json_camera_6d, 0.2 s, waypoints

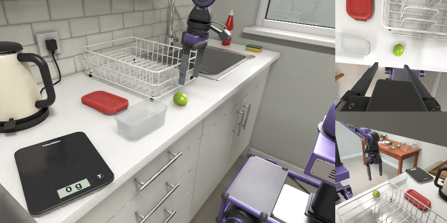R 68 -110 757, -13 83 54, 59 -37 72, 74. Camera 405, 5 -87 -50
{"arm": {"position": [0.068, -0.110, 0.757], "rotation": [-0.798, -0.408, 0.444, 0.589, -0.374, 0.716], "gripper": 0.074}}

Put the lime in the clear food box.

{"arm": {"position": [0.057, -0.114, 0.795], "rotation": [-0.797, -0.415, 0.439, 0.589, -0.375, 0.716], "gripper": 0.074}}
